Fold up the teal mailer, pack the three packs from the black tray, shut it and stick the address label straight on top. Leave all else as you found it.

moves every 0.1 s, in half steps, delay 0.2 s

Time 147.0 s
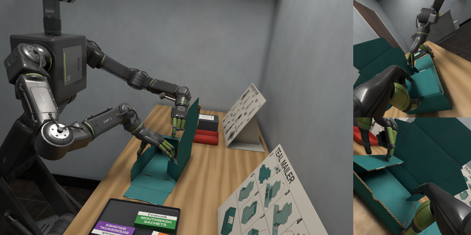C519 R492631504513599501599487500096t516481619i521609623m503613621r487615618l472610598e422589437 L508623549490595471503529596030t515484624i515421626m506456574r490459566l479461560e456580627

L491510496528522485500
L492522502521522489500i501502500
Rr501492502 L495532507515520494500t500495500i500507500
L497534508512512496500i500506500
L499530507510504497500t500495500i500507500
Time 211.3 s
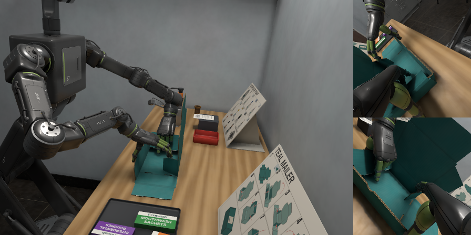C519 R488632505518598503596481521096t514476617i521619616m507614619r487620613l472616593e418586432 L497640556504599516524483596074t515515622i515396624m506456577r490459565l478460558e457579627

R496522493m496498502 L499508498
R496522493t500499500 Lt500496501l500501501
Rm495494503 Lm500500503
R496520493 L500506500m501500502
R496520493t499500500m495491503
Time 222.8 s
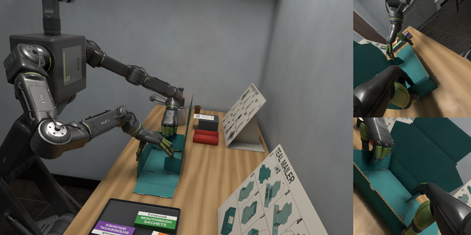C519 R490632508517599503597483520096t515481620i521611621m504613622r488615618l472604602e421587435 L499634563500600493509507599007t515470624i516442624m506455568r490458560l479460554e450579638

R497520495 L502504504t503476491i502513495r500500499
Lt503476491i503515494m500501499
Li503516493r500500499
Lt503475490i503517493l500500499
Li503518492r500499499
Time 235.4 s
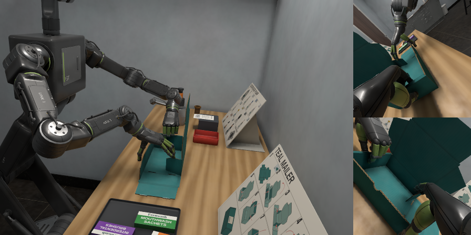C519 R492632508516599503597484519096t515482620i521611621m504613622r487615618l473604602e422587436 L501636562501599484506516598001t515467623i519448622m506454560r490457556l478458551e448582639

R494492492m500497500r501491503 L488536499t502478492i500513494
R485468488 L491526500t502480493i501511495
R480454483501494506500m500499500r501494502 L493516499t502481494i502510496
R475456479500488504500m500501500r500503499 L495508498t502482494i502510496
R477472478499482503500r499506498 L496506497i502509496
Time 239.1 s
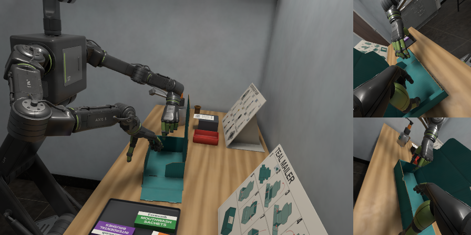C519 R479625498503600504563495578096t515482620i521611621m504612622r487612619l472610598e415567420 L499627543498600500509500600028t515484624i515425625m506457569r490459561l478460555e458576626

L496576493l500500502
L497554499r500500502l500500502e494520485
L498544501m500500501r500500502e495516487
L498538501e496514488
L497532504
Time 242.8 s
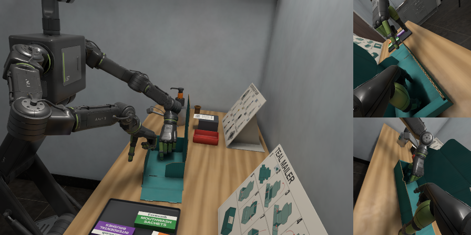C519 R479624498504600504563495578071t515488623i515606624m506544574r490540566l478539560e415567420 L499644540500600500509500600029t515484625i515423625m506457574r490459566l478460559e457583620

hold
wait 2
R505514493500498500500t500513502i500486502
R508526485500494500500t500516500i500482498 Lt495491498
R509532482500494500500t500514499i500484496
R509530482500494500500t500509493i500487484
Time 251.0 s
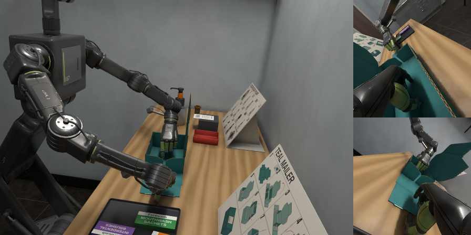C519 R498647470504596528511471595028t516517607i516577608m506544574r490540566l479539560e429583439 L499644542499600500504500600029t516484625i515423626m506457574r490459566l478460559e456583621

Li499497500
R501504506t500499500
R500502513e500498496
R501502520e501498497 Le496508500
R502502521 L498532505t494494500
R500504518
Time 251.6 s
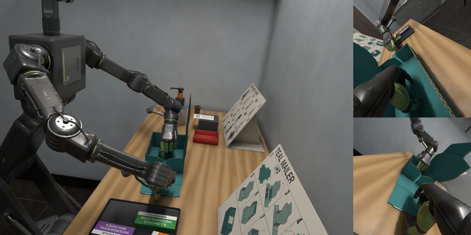C519 R498647472504596528511472595029t516516607i516577608m506544574r490540566l479539560e429582438 L499644542499600500504500600029t515484624i514423625m506457574r490459566l478460559e456583622

R500504513
R500504513 Li500497501
Rt501502500
Lt494492499
Rt501503499
R500500513 Li500496500
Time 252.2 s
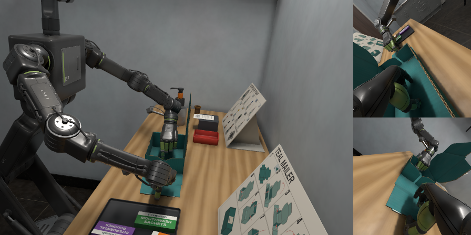C519 R498647473504596527512472595031t516514607i516577608m506544574r490540566l479539560e429582438 L499644542499600500504500600030t515485625i515424626m506457574r490459566l478460559e457583622

R500496513t501504499 Li500496500
R501490515
R501486515t501505498 Lt493492499
R500486518
R501482520 Lt493491499
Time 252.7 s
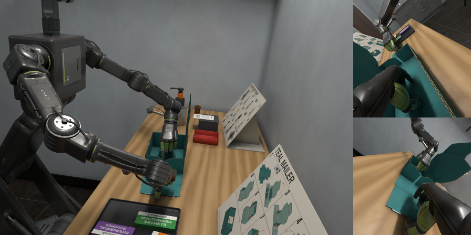C519 R498646473504596527512472595031t516514608i516577608m506544574r490540566l479539560e428582437 L499644542499600500504500600030t516485624i515423625m506457574r490459566l478460559e457583622

R502474526t501506497 Li500496501
R501468531
R499466537
R500470543t500506497
R500474547 Li500495500
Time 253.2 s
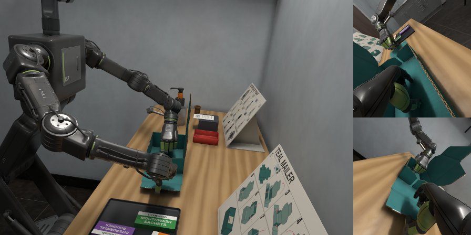C519 R498639474505596527512472595030t516516607i516577608m506544574r490540566l479539560e427579434 L499644542499600500504500600029t515485625i515424625m506457574r490459566l478460559e456583622

R501480536 Lt494491498
R500490509501498502500 Li500495500
R500510478496498502500t501500500e500492496 Lt494492499
R500536457492500502500t500497501
R500558457490500503500t500496502 Lt494494500
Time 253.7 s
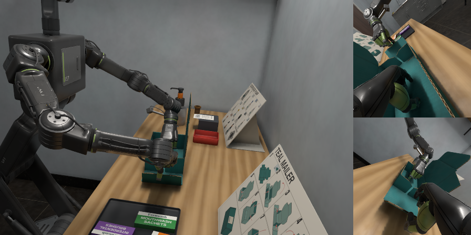C519 R498633479504596527511472595024t516521605i516577608m506544574r490540566l479539560e427578433 L499644542499600500503500600028t515482624i515421625m506457574r490459566l478460559e456583622

R501570472489500501500t500496502 Lt494495500i500499501
R502556487491500500500t500497501 Lt494495500i500499501
R503528496 Lt494495500
R502506499498500501500 Li500498500
Li499498500
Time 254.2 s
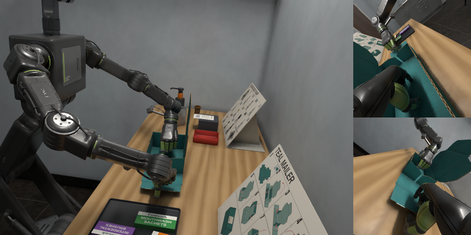C519 R498647470503598519511481597029t516517607i516577608m506544574r490540566l479539560e429581437 L499644542499600500504500600028t515483624i515422626m506457574r490459566l478460559e457583622

Lt494495499
R502500512
R503500535498500501500
R502492542
R502478529498500501500
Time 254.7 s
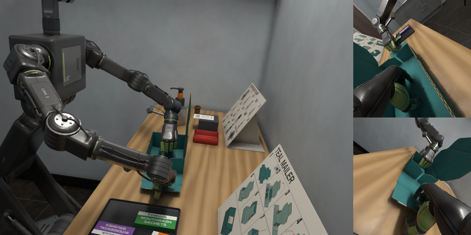C519 R498647472502598518511481598029t516516607i516577608m506544574r490540566l479539560e429581437 L499644542499600500504500600029t515483624i515423625m506457574r490459566l478460559e457583622

R504468516
R503464514e500480487 Lt495495500
R501474515501500493500i500495500
R501496511501500486500 Lt495495500
R501504506503500485500i500495500
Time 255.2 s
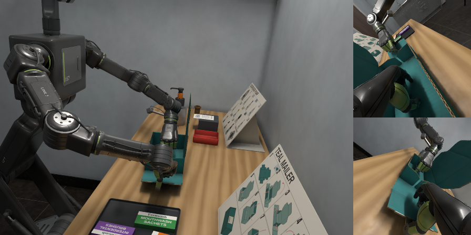C519 R498640479503598517511483598029t516516607i516577608m506544574r490540566l479539560e428578434 L499644542499600500504500600029t515483624i515423625m506457574r490459566l478460559e457583622

R500498504507500492500i501495500
R501490502510500497500i501495500
R501490502511498499500i501495500 Lt496495500i500498501
R501492502509498500500i500495500
R503494501509500500500i500495500 Lt496496500
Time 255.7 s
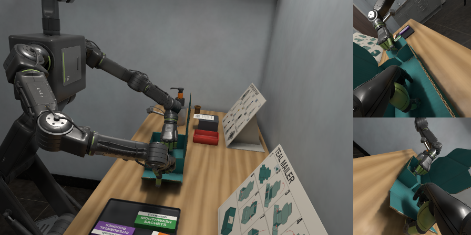C519 R499640480511597522510477597025t516516607i517569608m506544574r490540566l479539560e425579433 L499644542499600500504500600029t515483624i515423625m506457574r490459566l478460559e457583621

R502496499508500498500i500495500 Li500497500
R502496499506500499500i501495500
R501496497504500500500i501495500
R501498497504500500500i501495500 Lt496496499
R500500496i500495500 Lt497496499
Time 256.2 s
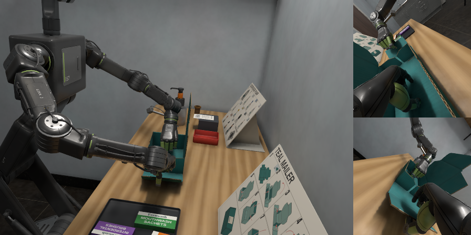C519 R499638480512595529509469595022t516516607i518562608m506544574r490540566l479539560e424581433 L500644542499600500504500600029t515483625i515423626m506457574r490459566l478460559e457583621

R501500493501500497500i500495500
R503500492i500495500 Li499497500
Ri500497500
R502484508491500500500t500505499i501497497m500500499r500500499l500500499 Lt497496500
R501458524477502503500t500511498i502493494m500500497r500500497l500500497
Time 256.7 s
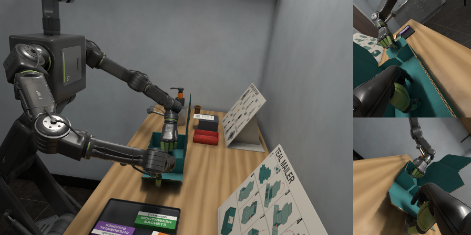C519 R498638479514594531508467594018t516516607i519554608m506544574r490540566l479539560e423581432 L500644542499600500504500600029t515484624i515423625m506457574r490459566l478460559e457583622

R502440538466506504500t501517496i503488491m500500497 L497532506t497496501
R503440544463508503500t501515496m500500497r500500497l501500497e523442488 Li499497501
R502446551464508505500t502513495i502489495m500500497r500500497l501501498e532444501
R502454555467510506500t502515494i502489496m500500497r500500497l501501498e539452513
R503460562467512506500t502514493i502488494m500500497r500500497l500501498 Lt497496500
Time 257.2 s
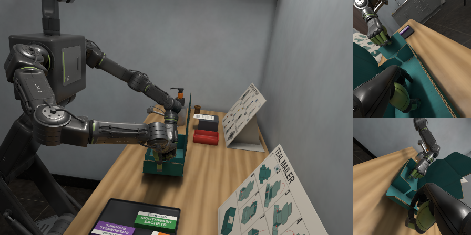C519 R499626486512599507513492599000t517530606i521545602m506544570r490540563l479540556e428569430 L500644542499600500504500600029t515484624i515423625m506457574r490459566l478460559e457582621

R503470566467514506500t502513491i503487490m500500497r500500497l500500498
R504478572465514507500t503513490i504486488m500500497l500500498
R502488573465514507500m500500497r500501497l500501498 Li499496500
R501492558473510505500 Lt498496500
R501496527488504502500i503486488m500501498l500501498
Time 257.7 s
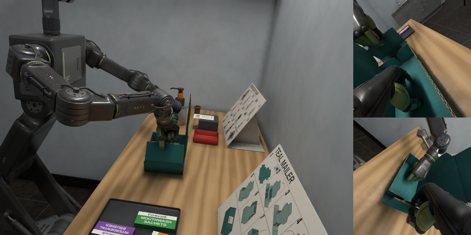C519 R499618501506597478522520595000t516533608i520546606m506544566r490540559l479540553e439561438 L500644542499600500504500600029t515484625i515423626m506457574r490459566l478460559e457582621

Rr499501499
R499498498
Lt497497500
Rr500501499 Lt497497500
Rt502507496i502492494 Li499498500
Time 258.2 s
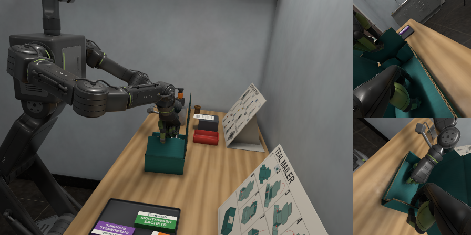C519 R499617508503594466525532591000t516533608i520546606m506545563r490542556l478542551e446559446 L500644542499600500504500600029t516483624i515422625m506457574r490459566l478460559e457582621

Rt500501500i500499500r500499500
R500500500t500498500i500502501r500499501
Rt500495499i500504501 Li499498501
Rt501492500i499515501m500500502r500499502l500499501
Rt501493498i498513501m500500506r500500504l500499503 Lt497497500i499498501
Rt502496498r500499503l501497504 Lt497497500
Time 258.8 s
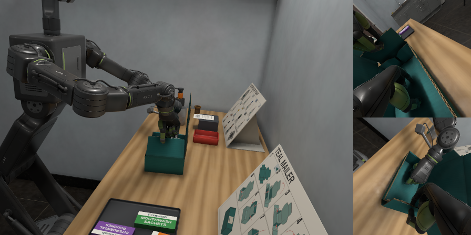C519 R499617508503594466526532591003t515529608i520550607m506545563r490541557l478542551e446559446 L500644542499600500504500600029t516484624i515423625m506457574r490459566l478460559e457582621

Rm500500506r500500506l501499505
Rt502500498m500499505
Rt502501498m500500502r500500504l500499503
Rt501502498m500500502r500500502l500499502
Rt500503499m500500502r500500502l500500502
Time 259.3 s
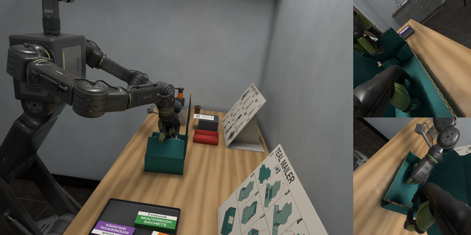C519 R499617508503594466526532591014t517523606i518561608m507544571r490540563l479540556e446559446 L500644542499600500504500600029t516484624i515423626m506457574r490459566l478460559e457583621

Rt500503499 Li499498500
hold
hold
Rt499501501
Rt499501501
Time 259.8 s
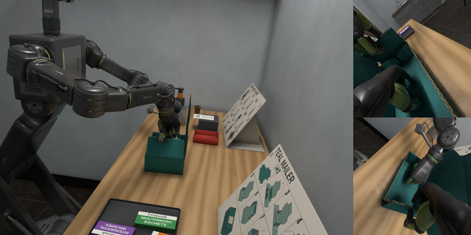C519 R499617508503594466526532591011t518527605i518561608m507544574r490541566l478539559e446559446 L500644542499600500504500600029t516484624i515423626m506457574r490459566l478460559e457583621

Rt499501501
Rt499500502
hold
Li500498499
hold
Li500498500
Lt497498500
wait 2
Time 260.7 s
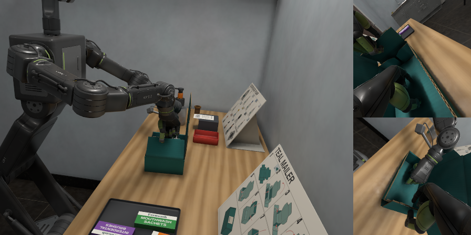C519 R499617508503594466526532591011t517527607i518561608m507544574r490541566l478539559e446559446 L500644542499600501504499600029t516484624i515422625m506457574r490459566l478460559e457582621

hold
Lt497498501
Rt501500499 Li500499501
hold
Rt501499499
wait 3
Rt500501500
Lt496497500
hold
Rt499500500
Rt499500500 Li499498500
hold
hold
Lt497497499
Rt500501500
Li500498500
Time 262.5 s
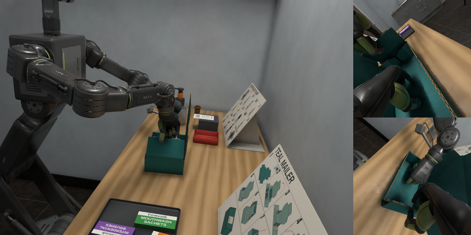C519 R499617508503594466526532591011t517526606i518561608m507544574r490541566l478539559e446559446 L500644542499600500504500600029t516484625i515423625m506457574r490459566l478460559e457582621

Lt497497500
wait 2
Lt498497500i500502500
Lt500493500i501507500m500500497r500500497l501500498
Lt500492500i501508500
R497490499501502502500t498487503i498514500 Lm500500497l501500497
R494474497504502503500t500477513i497524511 Lm500500497r500500497
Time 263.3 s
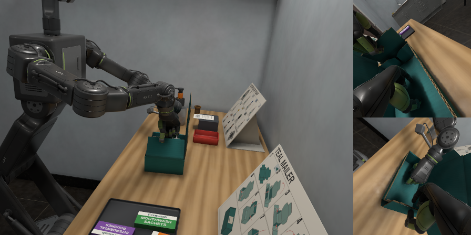C519 R499617508503594466526532591010t517527606i518561608m507544574r490541566l478539559e446559446 L500644542499600500504500600030t516484624i515423625m506457573r490459565l479460558e457583621

R495464496513504502500t499463515i496533517 Lt499492499i500506499m500500497l500500498
R503462494528506506500t500464507i499531513 Lt499494500i500504500m500500497r500500497l500500498
R509462491539510509500t499477500i501519504e477506469 Lt499495500i500503500r499499498l500499498
R513466486544512511500t500494499e474510468 Ll500499500
R513470477545516508500t501504503i500502500e468518465 Lt499496500i500502500m500500501r500499501l500500501
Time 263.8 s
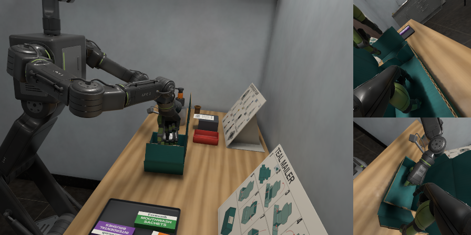C519 R499610507499597477528522593065t516490622i514598625m507544574r490541566l478539559e443558442 L500644542499600500504500600029t516485624i515424625m506457568r491460561l479460555e457583621

R514476466540520504500t501505503e459526461 Li500501500m500500502r500500502l500501502
R512482451538524500500t499504502e450528456 Lt499497500
R511488435537528497500e441526452 Lm500500502r500501502l500500502
R507492444525522496500 Lm500500502
R503498471512510498500 Lt499496500i500502500m500500501r500500501
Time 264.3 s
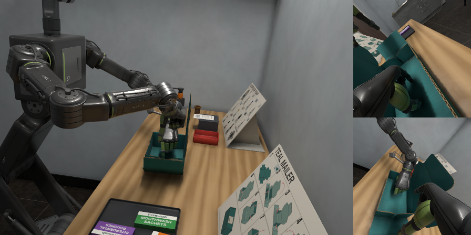C519 R502603499496598520545484588072t516487623i515604624m507544574r490541566l478539559e430564429 L500644542499600500504500600030t517485624i515424625m506457569r490459562l478460556e457583621

Lt499495500i500502500l501500500
Lt499494500i500502500m500500499r500499499l501500499
Li500503500
Lm500500498r500500498l500500499
Lt499494500l500500499
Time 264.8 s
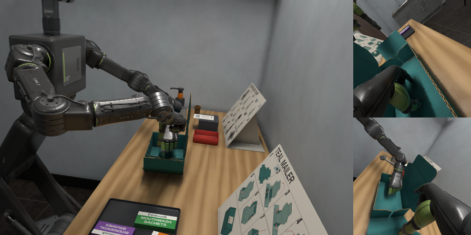C519 R503602493499596529551475582071t515488623i515604624m507544574r490541566l478539559e427566427 L500644541499600500504500600030t516485624i515424625m506457570r490459563l479460557e457583621

R499500503
hold
hold
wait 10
R493510461507502501500t500511501i500488501 Lt499495500
R485522420514502501500
